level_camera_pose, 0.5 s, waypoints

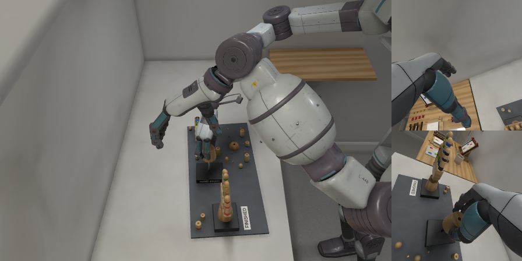R -6 1058 987, 1 100 -1, -45 -1 -89, 42, tips 22 25 153, 33 88 154, 9 87 154. L -53 644 655, 0 100 0, 99 0 13, 119, tips 22 14 152, 30 -130 154, 6 -130 154. Base. Camera 1215, -4 69 72, 100 5 0
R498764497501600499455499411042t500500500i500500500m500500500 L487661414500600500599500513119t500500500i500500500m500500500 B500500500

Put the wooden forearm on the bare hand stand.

R498779497501600499455500411027t502526494i498486497m500487496
